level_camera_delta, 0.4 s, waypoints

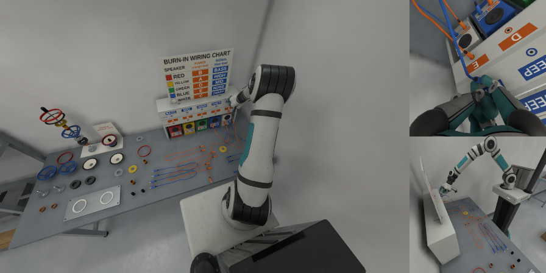R 197 666 797, -19 81 56, -23 -59 77, 25, tips 0 36 64, -15 13 84, 11 6 140, -11 5 139, 15 3 79. Base. Camera 919, 0 80 61, 100 0 0

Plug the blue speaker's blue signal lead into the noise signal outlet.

R500500500501500500509t500497528i521485440m501509504r500509504l481502441 B500500500
